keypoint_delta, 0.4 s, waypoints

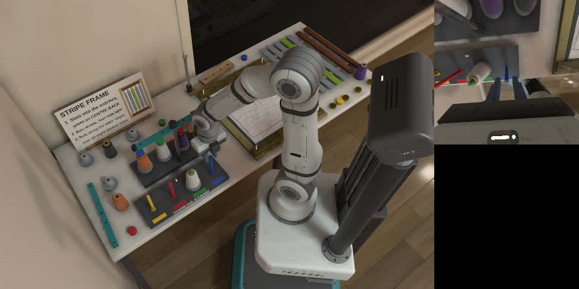R -61 1062 696, 1 100 0, 82 0 58, 25. Base. Camera 1998, -3 82 57, 100 4 0

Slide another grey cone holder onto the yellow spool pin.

R473468488476500483523500516
